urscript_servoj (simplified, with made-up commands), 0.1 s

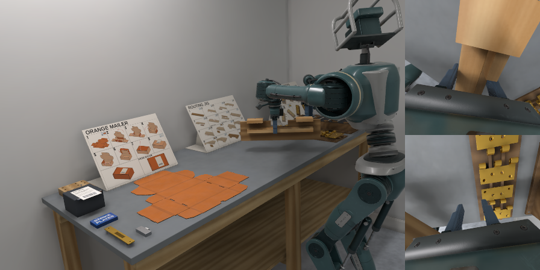R joints 85 63 -86 96 -92 90 -151, 471 -352 148, 0 0 -100, 7 -100 0, 40. L joints 93 2 -101 69 -84 81 -80, 498 -41 129, 0 0 -100, 56 -83 0, 58. Torso joints 416. Base. Camera -525 1468 590, 70 -67 -25, -70 -71 -8
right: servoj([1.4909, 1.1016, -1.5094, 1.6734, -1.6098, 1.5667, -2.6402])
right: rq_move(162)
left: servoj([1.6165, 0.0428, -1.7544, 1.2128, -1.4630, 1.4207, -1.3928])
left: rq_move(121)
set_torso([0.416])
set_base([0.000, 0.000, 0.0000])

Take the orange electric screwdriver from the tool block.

right: servoj([1.4909, 1.1041, -1.5092, 1.6768, -1.6099, 1.5661, -2.6392])
left: servoj([1.6193, 0.0466, -1.7500, 1.2180, -1.4597, 1.4215, -1.3918])
left: rq_move(214)
set_base([0.002, -0.007, 0.0000])
